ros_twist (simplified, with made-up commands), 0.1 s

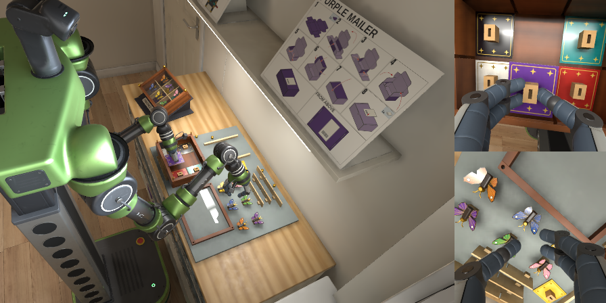R 551 -119 909, 0 0 -100, -71 71 0, 24, tips 0 -21 145, 12 20 147, -12 20 147. L 385 184 878, 20 10 -97, 0 -99 -10, 13, tips 0 16 144, 12 -15 147, -12 -14 146. Base. Camera 108 -701 1982, 36 56 -75, 90 -42 11

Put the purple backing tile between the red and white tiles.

right_twist: {linear: {x: 0.000, y: 0.000, z: 0.000}, angular: {x: 0.00, y: 0.00, z: 0.00}}
right_gripper: {position: 0.024}
right_thumb: {thumb_x: 0.000, thumb_y: 0.000, thumb_z: 0.000}
right_index: {index_x: 0.000, index_y: 0.000, index_z: 0.000}
right_middle: {middle_x: 0.000, middle_y: 0.000, middle_z: 0.000}
left_twist: {linear: {x: 0.002, y: 0.000, z: -0.082}, angular: {x: 0.00, y: 0.00, z: 0.00}}
left_gripper: {position: 0.000}
left_thumb: {thumb_x: 0.000, thumb_y: 0.000, thumb_z: 0.000}
left_index: {index_x: 0.000, index_y: 0.000, index_z: 0.000}
left_middle: {middle_x: 0.000, middle_y: 0.000, middle_z: 0.000}
cmd_vel: {linear: {x: 0.000, y: 0.000}, angular: {z: 0.00}}
